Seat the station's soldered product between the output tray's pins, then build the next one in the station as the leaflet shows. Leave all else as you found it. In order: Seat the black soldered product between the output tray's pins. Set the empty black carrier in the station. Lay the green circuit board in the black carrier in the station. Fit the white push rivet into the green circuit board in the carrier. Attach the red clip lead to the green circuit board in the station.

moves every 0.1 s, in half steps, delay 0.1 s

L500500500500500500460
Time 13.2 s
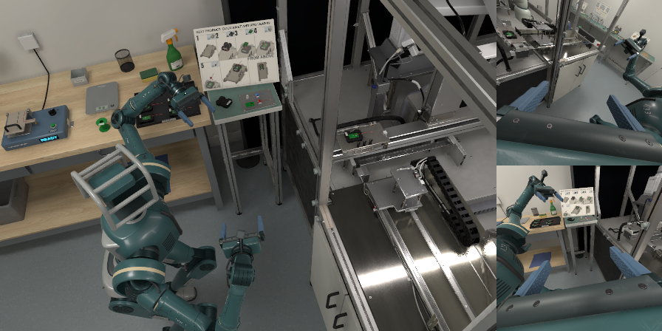C552 R470793419497529596599485507110e445843343 L433785533564542435434487426110e337807563

R474504489 L500500500500500500460
R436508472 L500500500500500500460
R413510461 L499500499500500500463
R408512460
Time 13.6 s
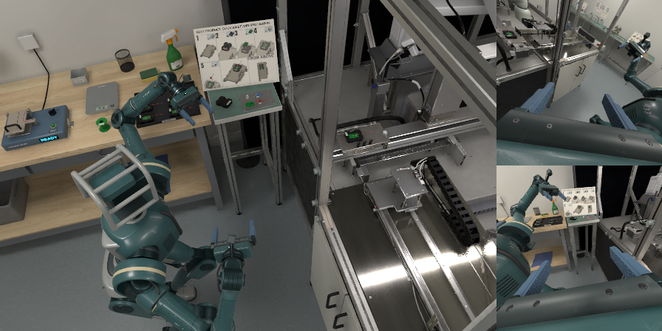C552 R460794415498528596599485507110e442845339 L433785533564542435434487426086e337807563

R430510472
R469504489
L501500501
hold
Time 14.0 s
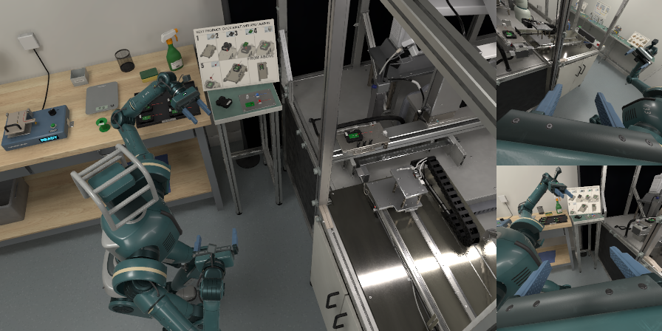C552 R449796411498528596599485507110e435849332 L432785533564542435434487426062e337807562

hold
R500498500 L500496500
R500490500e503492503 L500490500e500490500
R500480500e502480504 L500480500e499478499
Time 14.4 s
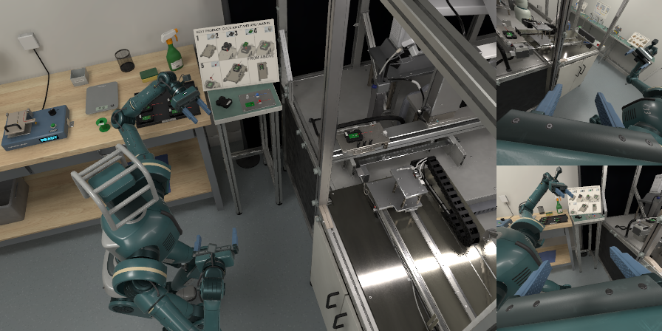C552 R449795411497528596599485507110e435848332 L433784533564542435434487426062e338807563

R501470499e499470501 L500470500e499468499
R500462500e500462500 L500462500e500462500
R500454500e503454500 L500454500e503458500
R500452500e504454501 L500452500e506460503
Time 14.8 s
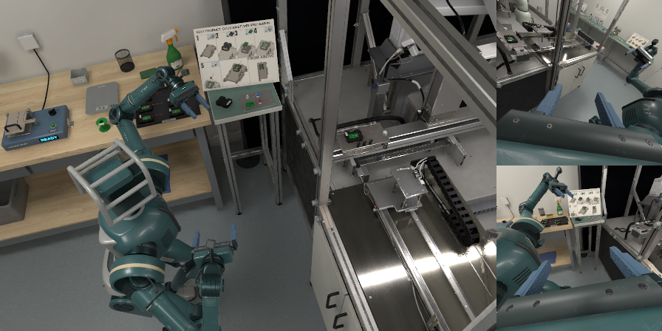C552 R449787411497528596599485507110e435842333 L433777533564542435434487426062e338800563

R500454500e503454500 L500454500e504460501
R500462500e500460500 L500462500e500462500
R500464500e500464500 L500464500e499462499
R500464500e500464500 L500464500e500464500
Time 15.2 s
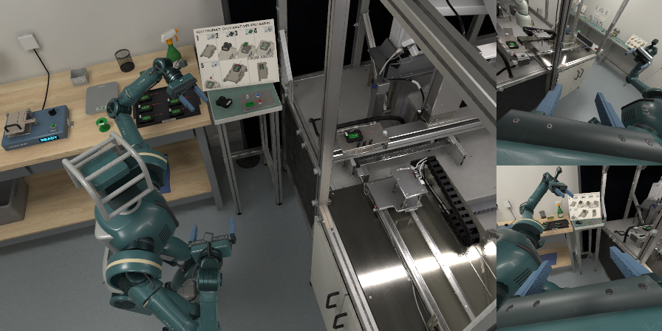C552 R449778411497529596599485507110e436832333 L433767533564542435434486426062e338791563

R500464500e500464500 L500466500e500466500
R500464500e500464500 L500466500e500464500
R500464500e500464500 L500464500e500464500
R500464500e500464500 L500462500e500464500
